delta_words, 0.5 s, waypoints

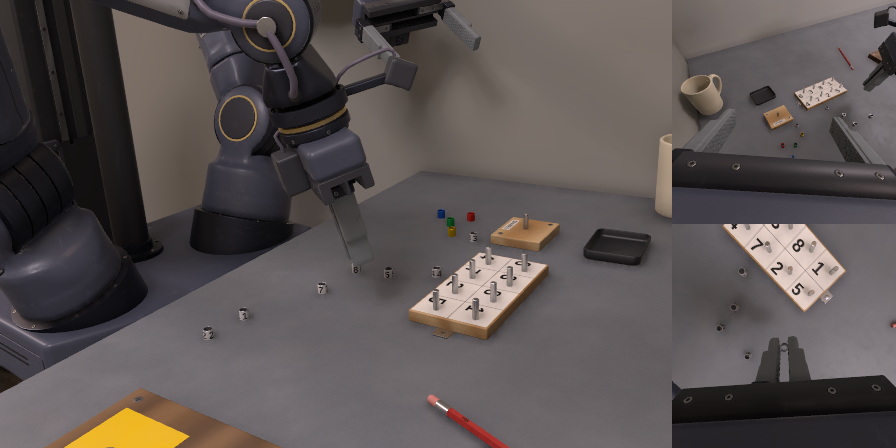R 5 248 616, 25 97 7, 26 0 -97, 9. L 118 102 920, 41 47 -78, -91 10 -41, 110. Camera 318, -2 34 94, 100 6 0

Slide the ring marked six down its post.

R right 127 down 1 away 39 ccw 9 close 3 L right 1
